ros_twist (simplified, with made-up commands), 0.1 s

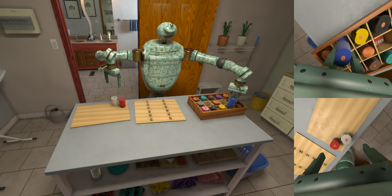R 371 -451 1032, -1 0 -100, -65 -76 1, 110. L 580 426 950, 0 0 -100, -68 -73 0, 39. Base. Camera 1326 -363 1492, -83 15 -53, 16 99 2

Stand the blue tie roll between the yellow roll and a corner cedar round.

right_twist: {linear: {x: 0.000, y: 0.000, z: 0.000}, angular: {x: 0.00, y: 0.00, z: 0.00}}
right_gripper: {position: 0.110}
left_twist: {linear: {x: 0.003, y: 0.001, z: -0.132}, angular: {x: 0.00, y: 0.00, z: 0.00}}
left_gripper: {position: 0.039}
cmd_vel: {linear: {x: 0.000, y: 0.000}, angular: {z: 0.00}}
